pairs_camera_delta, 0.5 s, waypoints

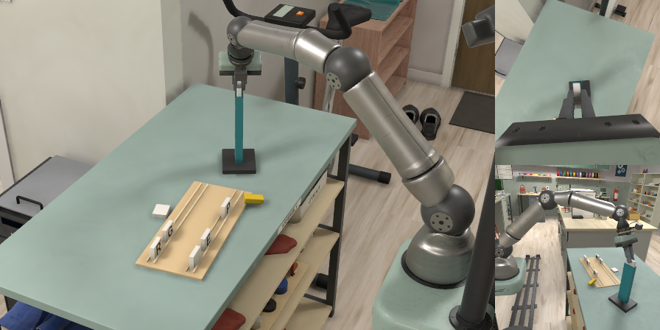R -23 -219 2075, -4 51 86, 100 -1 5, 11. Base. Camera 1192, 1 -84 -54

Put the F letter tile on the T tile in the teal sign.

position x=+0 y=+5 z=+4 grip=+11 | base forward=+0 left=+0 turn_left=+0.0
